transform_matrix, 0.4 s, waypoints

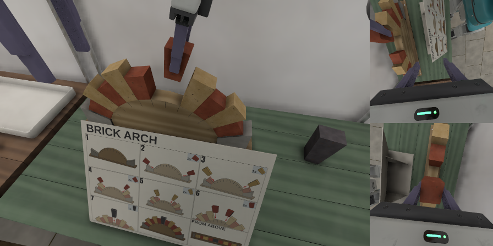R 579 19 1120, 4 20 -98, 98 -20 0, 57. L 409 188 1223, -1 -4 -100, -98 21 0, 80. Base. Head 0 49. Camera 149 0 1368, 66 0 -76, 0 -100 0
right matrix: 0.198 0.980 0.036 0.579 0.959 -0.201 0.198 0.019 0.201 -0.005 -0.980 1.120; gripper: 0.057
left matrix: -0.214 -0.977 -0.008 0.409 -0.976 0.214 -0.036 0.188 0.037 0.000 -0.999 1.223; gripper: 0.080
base: 0.000 0.000 0.000
head: 0.001 0.855

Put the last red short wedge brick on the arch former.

right matrix: 0.208 0.977 0.047 0.586 0.956 -0.213 0.204 0.031 0.210 0.002 -0.978 1.063; gripper: 0.047
left matrix: -0.214 -0.977 -0.008 0.408 -0.976 0.214 -0.037 0.188 0.037 0.000 -0.999 1.224
head: 0.002 0.855
